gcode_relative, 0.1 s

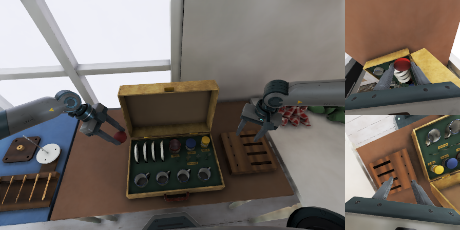R 463 -367 169, 0 0 -100, 50 87 0, 66. L 525 199 146, -9 -48 -87, 98 -20 1, 59. Base. Head -5 53. Camera 129 -6 801, 60 -6 -80, -9 -100 0

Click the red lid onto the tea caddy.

T2 G91 G1 X-3.8 Y-28.2 Z1.4 A0.0 B0.1 C1.5 S48.8
